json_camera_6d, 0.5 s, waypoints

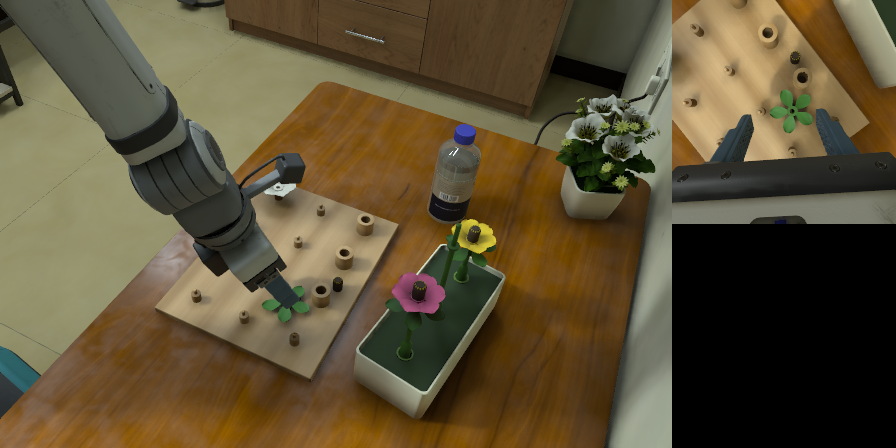R -76 61 724, 30 50 81, 52 63 -58, 68. Camera 631, 4 -69 -72
{"arm": {"position": [-0.076, 0.061, 0.724], "rotation": [0.803, -0.591, 0.073, 0.516, 0.630, -0.581], "gripper": 0.068}}

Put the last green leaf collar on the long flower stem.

{"arm": {"position": [-0.061, 0.065, 0.722], "rotation": [0.936, -0.225, -0.272, -0.031, 0.714, -0.699], "gripper": 0.068}}
